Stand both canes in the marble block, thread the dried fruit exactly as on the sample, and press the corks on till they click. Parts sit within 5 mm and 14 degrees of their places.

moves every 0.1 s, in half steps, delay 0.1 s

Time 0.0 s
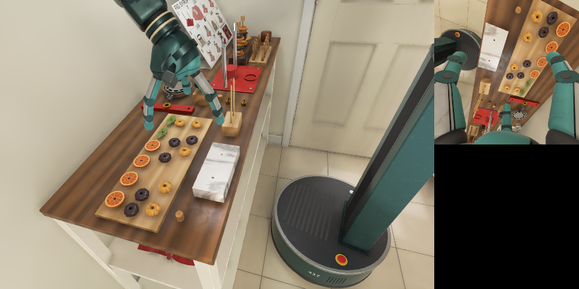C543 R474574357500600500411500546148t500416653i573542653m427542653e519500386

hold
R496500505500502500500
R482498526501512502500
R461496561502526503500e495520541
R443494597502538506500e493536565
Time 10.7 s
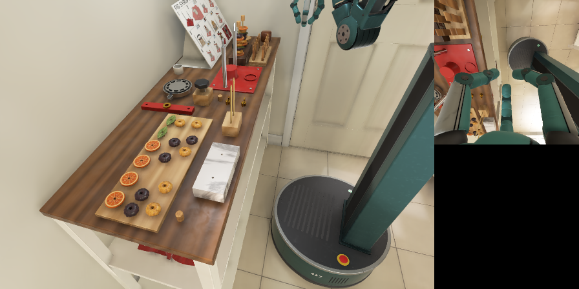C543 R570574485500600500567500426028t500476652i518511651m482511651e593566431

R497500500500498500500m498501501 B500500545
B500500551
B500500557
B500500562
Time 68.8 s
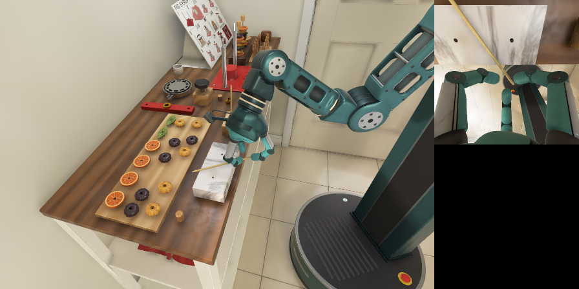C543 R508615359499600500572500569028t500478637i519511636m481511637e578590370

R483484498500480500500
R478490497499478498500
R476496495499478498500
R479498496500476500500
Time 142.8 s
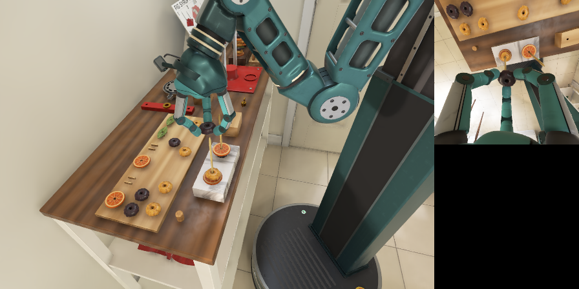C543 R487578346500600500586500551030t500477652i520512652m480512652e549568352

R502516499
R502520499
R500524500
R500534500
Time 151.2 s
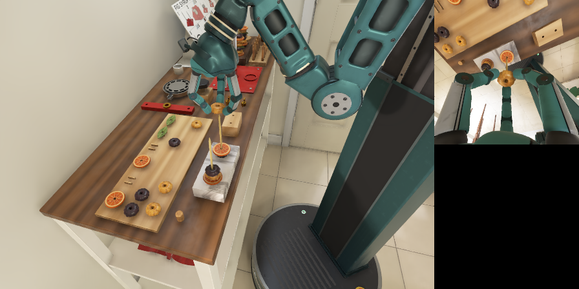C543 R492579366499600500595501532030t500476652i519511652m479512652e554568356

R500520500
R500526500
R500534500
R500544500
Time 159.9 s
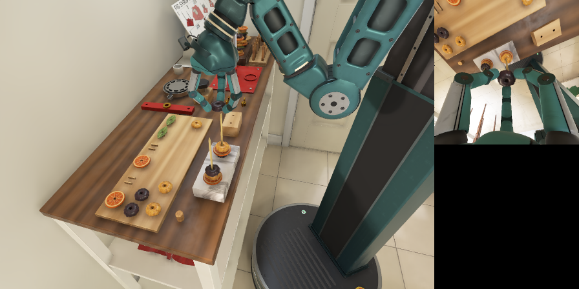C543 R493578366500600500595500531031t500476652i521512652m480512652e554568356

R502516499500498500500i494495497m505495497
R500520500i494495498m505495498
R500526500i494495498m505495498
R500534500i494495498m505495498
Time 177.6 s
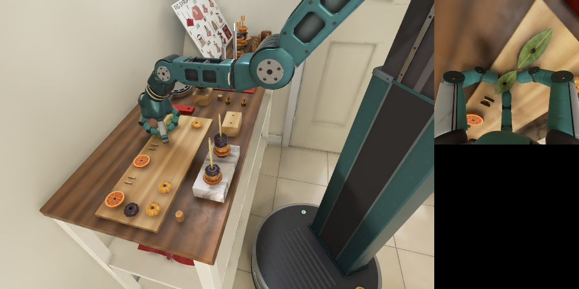C543 R445626397499600500598501480035t500475636i523513636m477513636e523556369

Rt500502500m504498500
Rt500498500i500500501m500500501
Rt500500499i498499499m502499499
Rt500502498i497498498m503498498
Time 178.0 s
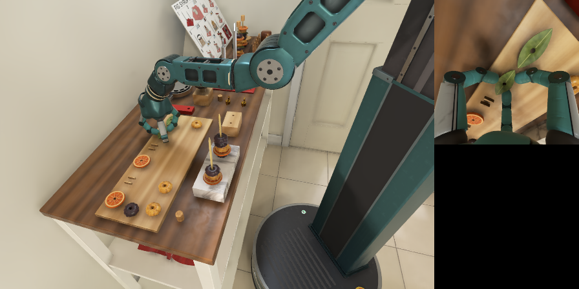C543 R445626397499600500598501480032t500475636i521512636m479512636e523556369

Rt500504498i496498498m504498498
R500492500
R500474500
R504456492500496500500
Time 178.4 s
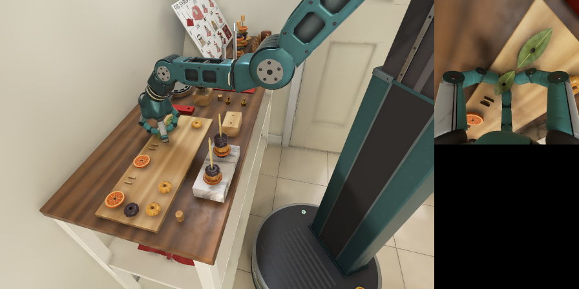C543 R445625397500600500598500480029t500476635i519511635m481511635e524556369

R514442475500488500500i498498499m502498499
R524440455500478500500i498498499m502498499
R532446439500470500500
R539452431499464498500
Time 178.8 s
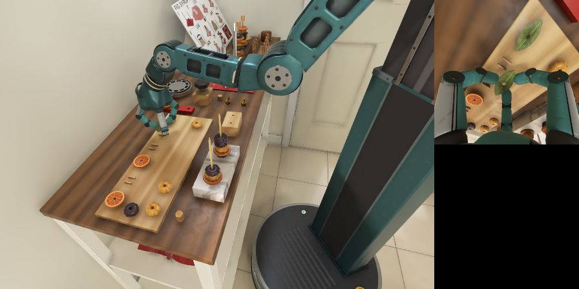C543 R449613390499600500600501491029t500476636i519511635m481511635e530560365

R541454427499462498500
R541452427499462498500
R541452425499462498500t500503499i498498499m502498499
R541452425499462498500i498497499m502497499
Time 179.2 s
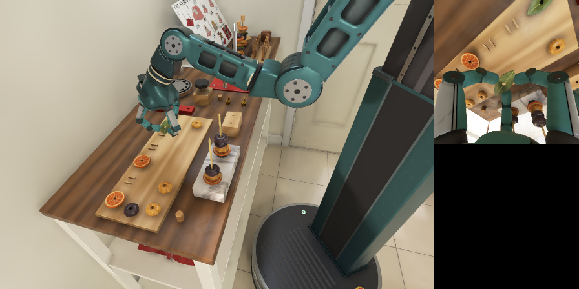C543 R457602374499600500598501519029t500476636i519511635m481511635e537564360

R539452426499462498500i498497499m502497499
R539454426499460498500i498497499m501497499
R539454426499460498500i499497499m501497499
R537456430499464498500i499497499m501497499
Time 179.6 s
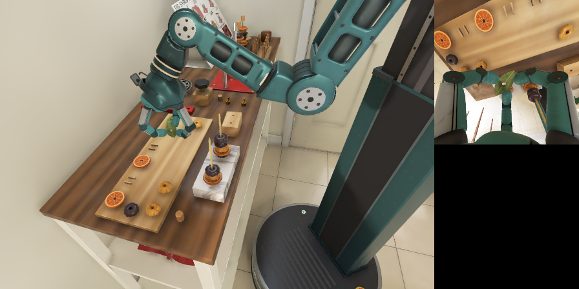C543 R466592358499600500588501547029t500476636i519511635m481511635e540565356

R534458435499468498500i499497499m501497499
R526466448499474498500i499497499m501497499
R517478465499482498500i499497499m501497499
R510488480499490498500i499497499m501497499
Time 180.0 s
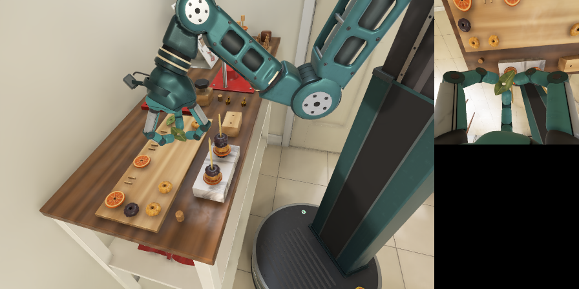C543 R472584345499600500576500565029t500476636i519511635m481511635e539565353

R506494491499494498500i499497499m501497499
R502496496i499497499m501497499
Ri499497499m501497499
Ri499497499m501497499
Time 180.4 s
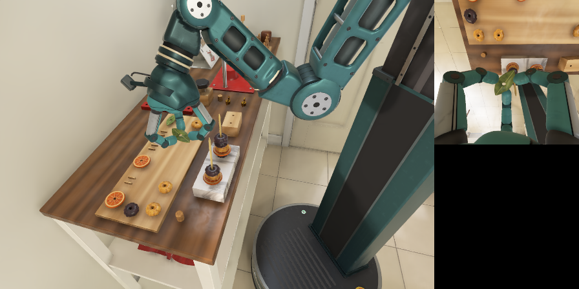C543 R473582343500600500574500568029t500476636i519511635m481511635e539565353

Ri499497499m501497499
Ri499497499m501497499
Ri499497499m501497499
Ri499497499m501497499
Ri499497499m501497499
Ri499497499m500497499
R506500501i499497499m500497499
R517500502i499497499m501497499
R532500506i499497499m501497499
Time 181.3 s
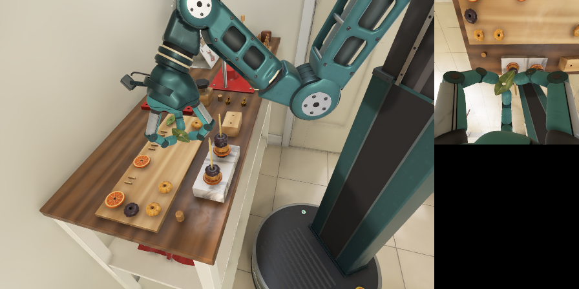C543 R474582343500600500574500568029t500476636i519511635m481511635e540565353

R547500510i499497499m501497499
R551500512i499497499m501497499
R546502508i499497499m501497499
R534506505i499497499m501497499
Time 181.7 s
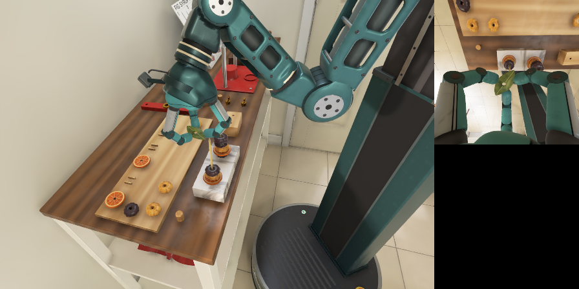C543 R484582345499600500574501568029t500476636i519511635m481511635e548567353

R521510504i499497499m501497499
R510516503i499497499m501497499
R504520502i499497499m501497499
R501524502i499497499m501497499
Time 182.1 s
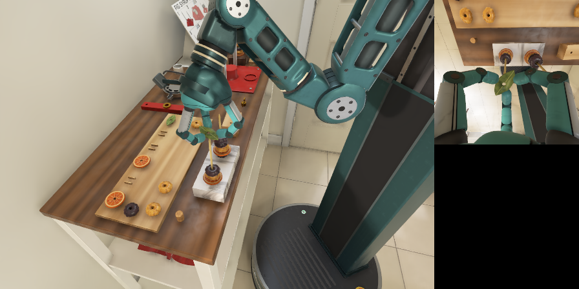C543 R488585346500600500574500568029t500476636i519511635m481511635e553568353

R500526500i499497499m501497499
R497532500500498500500i499497499m501497499
R496542501500494500500i499497499m501497499
R494556502500488500500i499497499m501497499
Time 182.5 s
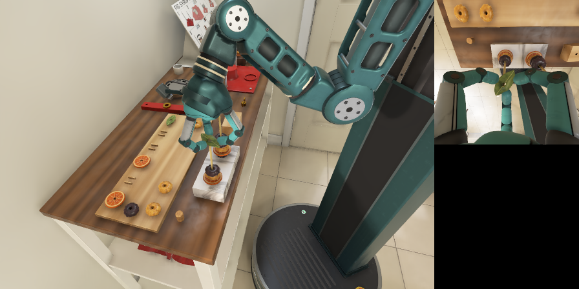C543 R488592346500600500573500568029t500476636i519511635m481511635e556569353

R497568502501482502500i499497499m501497499
R498566501501482502500i499497499m501497499
R500550500498486501500i499497499m501497499
R500530500498490501500i499497499m501497499
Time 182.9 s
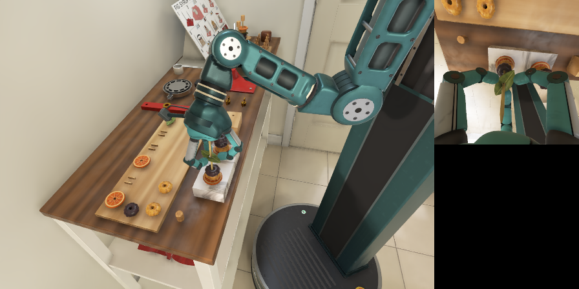C543 R487605346500600500564500577029t500476636i519511635m481511635e560569352

Ri499497499m501497499
Ri499497499m501497499
Ri499497499m501497499
Ri499497499m501497499
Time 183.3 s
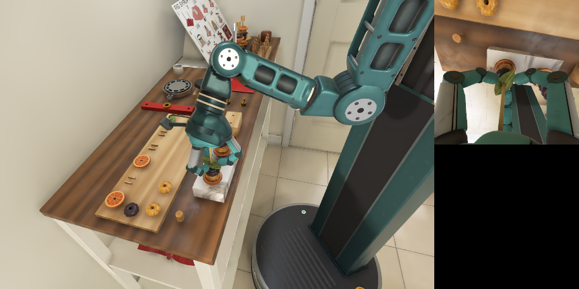C543 R487608346499600500562501579029t500476636i519511635m481511635e561569352

Rt500502499i500498499m501498499
R500498500t500499500i499500500m501500500
Ri501500500m499501500
R500498500t500498500i501501500m498501500
R500490500t500498500i502501500m497501500
R500476500t500497500i503502500m497502500
R500452500t500495500i505503500m496503500
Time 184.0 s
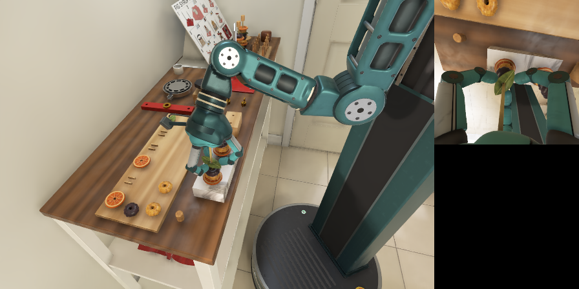C543 R487606346499600500562501579033t500474636i521512636m479512636e560569352

R500426500t500497500
R497410502500504500500i504502501m497502501
R494406509502512499500
R485430526500518497500
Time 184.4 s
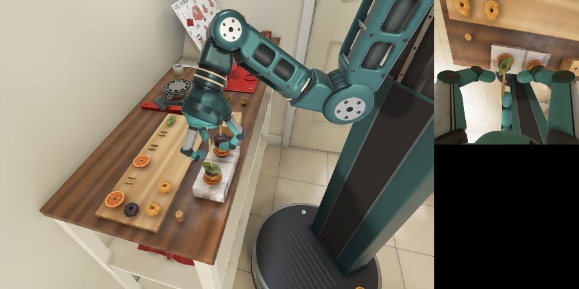C543 R486589347499600500564501577042t500470636i525515636m475515636e551568354

R471470551499524498500
R461504569499530498500
R458524574500536500500
R458532574501538502500
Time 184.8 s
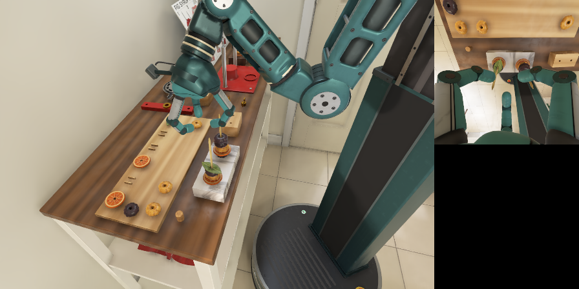C543 R480584358500600499578500563043t500470636i526515637m474515636e545567357

R459534573501538502500
R459536573503538500500
R458536571503540500500
R458536571501538502500
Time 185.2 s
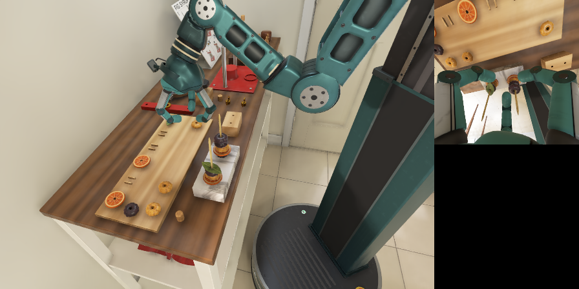C543 R472592374500600500592500538043t500470636i526515637m474515636e542565361

R458534574501538502500
R458534574501538502500
R459534573501540502500
R459536573503540500500
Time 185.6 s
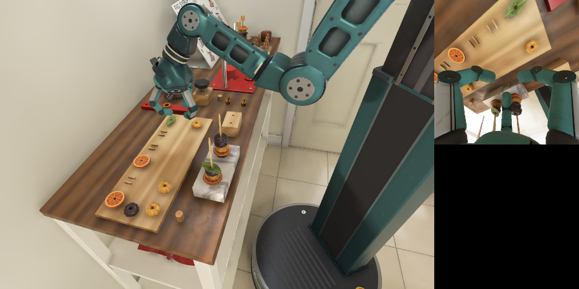C543 R463599390500600499599500510043t500470636i526515637m474515636e536563366

R458536571503538500500
R459534568501536502500
R462530563501534502500
R471524551501528502500
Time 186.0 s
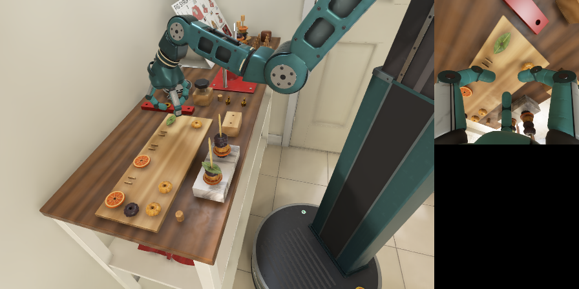C543 R455607406500600499598499482043t500470636i526515637m474515636e528558372

R481516534501518502500
R489510518503510500500
R494504509
R498502501501502502500
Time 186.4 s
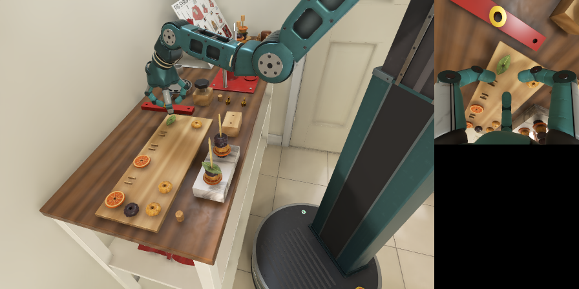C543 R451610413500600500595500470043t500470636i526515637m474515636e525555375

hold
R500500500
hold
hold
R499510498
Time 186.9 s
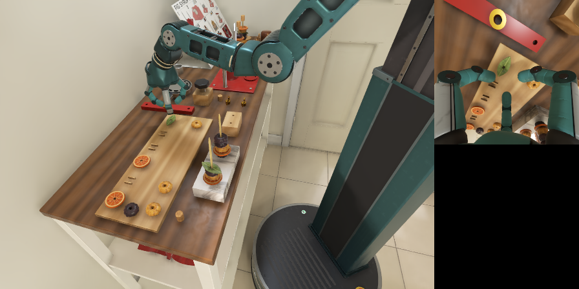C543 R451610413500600500595500469043t500470636i526515637m474515636e525556375

R496524498
R496536498
R496544498
R497548500
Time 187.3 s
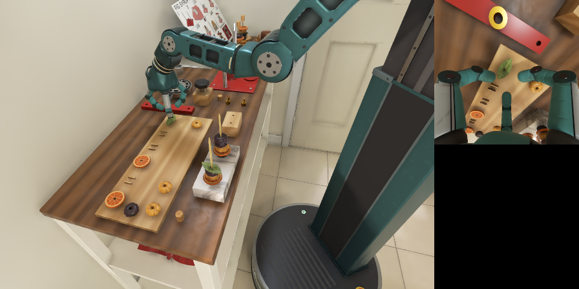C543 R450616413500600500595500469043t500470636i526515637m474515636e524555375

R498544501
R500534500
R500526500
R500514500
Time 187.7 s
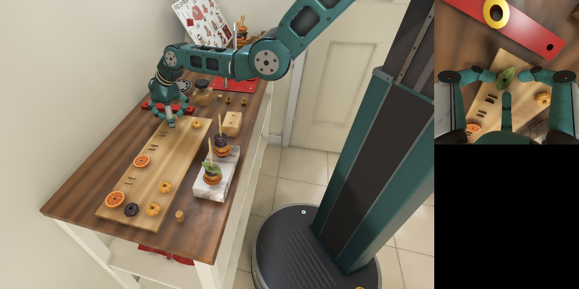C543 R450625413500600500595500469043t500470636i526515637m474515636e523554376

hold
hold
Ri498499500m502499500
Rt500502500i496498500m504498500
hold
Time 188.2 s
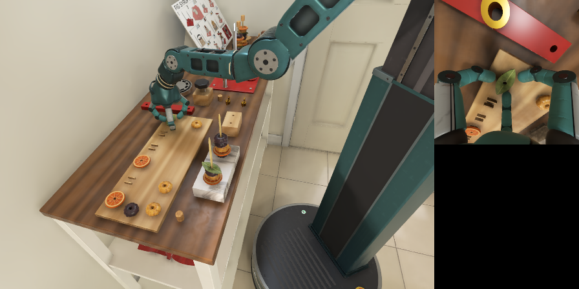C543 R450626413500600500595500469041t500470636i525514636m475514636e523554376

Rt500505500i496498500m504498500
Ri496498500m504498500
Rt500504500i496498500m504498500
Rt500503500i496498500m504498500
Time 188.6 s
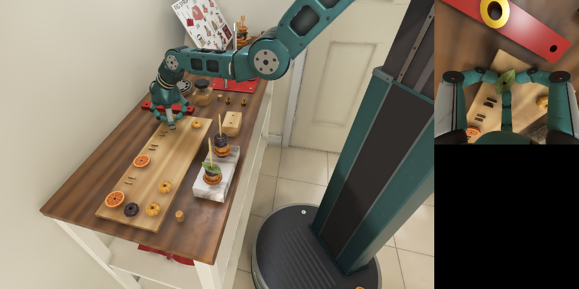C543 R450626413500600500595500469031t500475636i520512636m480512636e523554376

Rt500499500i499500500m501500500
Rt500501499i497498498m503498498
Rt500502498i496498497
R500498500t500504498i496497498m504497498
R500484500
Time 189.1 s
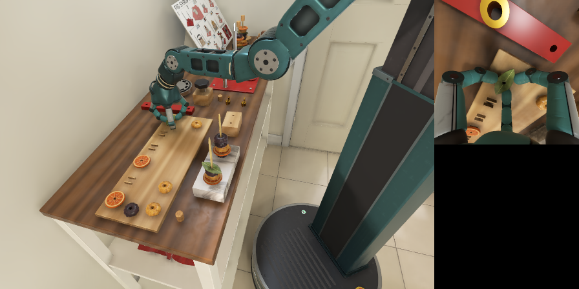C543 R450626413500600500595500469029t500475636i519511635m481511636e523554376

R502468499500498500500
R509450486500492500500
R520438470500486500500
R533438451500478500500
